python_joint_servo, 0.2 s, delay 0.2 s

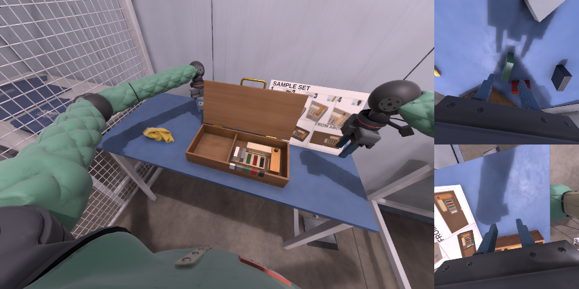R joints 75 74 -71 131 89 -96 153, 566 -364 179, 0 0 -100, -99 11 0, 40. L joints 75 41 -76 80 97 -97 74, 859 247 82, -28 -19 -94, 57 -82 0, 50. Torso joints 681. Base. Head 12 48. Camera 141 14 589, 65 14 -74, 20 -98 0
right.servo_j([1.302, 1.296, -1.244, 2.287, 1.553, -1.668, 2.662])
right.gripper.move(0.040)
left.servo_j([1.306, 0.709, -1.325, 1.399, 1.692, -1.701, 1.294])
left.gripper.move(0.050)
torso.move(0.681)
base.move(0.000, 0.000, 0.000)
head.move(0.202, 0.830)

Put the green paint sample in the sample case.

left.servo_j([1.284, 0.704, -1.329, 1.389, 1.676, -1.684, 1.273])
base.move(0.000, 0.000, 0.001)
